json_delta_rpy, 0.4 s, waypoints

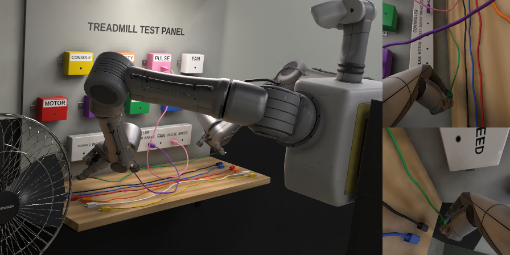R 778 -360 51, -17 -69 -71, 97 -25 1, 0, tips 17 40 133, 18 63 135, 7 49 67, -11 46 60. L 755 291 50, 46 54 -71, -77 64 -1, 2, tips 16 -36 134, 18 -61 135, 7 -49 68, -11 -46 60. Base. Camera -646 1217 588, 70 -69 -21, -68 -72 10

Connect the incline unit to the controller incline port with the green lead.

{"right": {"position": {"x": -59.7, "y": 28.3, "z": 57.9}, "rotation": {"roll": 1.2, "pitch": -1.7, "yaw": 14.6}, "thumb": {"thumb_x": 2.7, "thumb_y": 25.7, "thumb_z": -11.4}, "index": {"index_x": 4.2, "index_y": -25.1, "index_z": -11.8}, "middle": {"middle_x": 0.0, "middle_y": 0.0, "middle_z": 0.4}, "ring": {"ring_x": 0.0, "ring_y": 0.0, "ring_z": -0.1}}, "left": {"position": {"x": -35.3, "y": -5.6, "z": 25.8}, "rotation": {"roll": 0.0, "pitch": 0.1, "yaw": -6.3}, "grip": 0.00, "thumb": {"thumb_x": 1.0, "thumb_y": -13.0, "thumb_z": -4.1}, "index": {"index_x": 1.7, "index_y": 10.9, "index_z": -4.0}, "middle": {"middle_x": 0.0, "middle_y": 0.0, "middle_z": -0.2}, "ring": {"ring_x": 0.0, "ring_y": 0.0, "ring_z": -0.1}}}
